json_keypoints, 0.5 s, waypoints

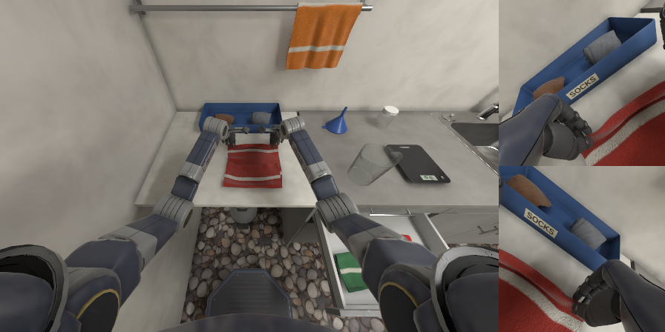R 693 -113 314, 6 7 -100, 100 5 7, 0, tips 14 37 125, 21 54 126, 1 50 127, -13 47 122, -28 49 109. L 693 83 313, 6 -7 -100, -100 4 -7, 1, tips 16 -37 126, 22 -53 126, 4 -52 126, -12 -47 122, -28 -49 109. Base. Head 0 52. Camera 111 0 883, 61 0 -79, 0 -100 0
{"right": {"points": [685.9, -121.7, 433.2, 683.4, -113.4, 313.1, 703.3, -112.4, 314.4], "thumb": [14.4, 37.1, 125.2], "index": [20.6, 53.5, 126.3], "middle": [1.4, 49.8, 126.6], "ring": [-12.6, 46.7, 121.8], "little": [-27.5, 48.8, 109.2]}, "left": {"points": [685.0, 91.1, 432.0, 682.4, 83.0, 311.9, 702.9, 82.1, 313.3], "thumb": [15.9, -36.7, 125.5], "index": [22.1, -52.6, 126.4], "middle": [4.0, -52.0, 126.4], "ring": [-12.2, -47.4, 122.0], "little": [-27.5, -49.2, 109.2]}, "base": [0.0, 0.0, 0.000], "head": [0.001, 0.906]}

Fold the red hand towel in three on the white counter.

{"right": {"points": [645.7, -122.3, 468.0, 656.9, -113.5, 348.5, 676.6, -112.7, 352.0], "thumb": [19.1, 71.9, 108.7], "index": [19.4, 33.6, 117.3], "middle": [4.7, 38.6, 120.7], "ring": [-12.6, 47.5, 121.8], "little": [-27.2, 48.9, 109.2]}, "left": {"points": [645.9, 91.9, 468.2, 656.5, 82.7, 348.6, 676.2, 81.9, 352.1], "thumb": [19.5, -72.4, 108.6], "index": [18.7, -31.0, 116.4], "middle": [4.8, -41.3, 120.5], "ring": [-12.1, -47.8, 121.7], "little": [-27.7, -49.5, 109.1]}}
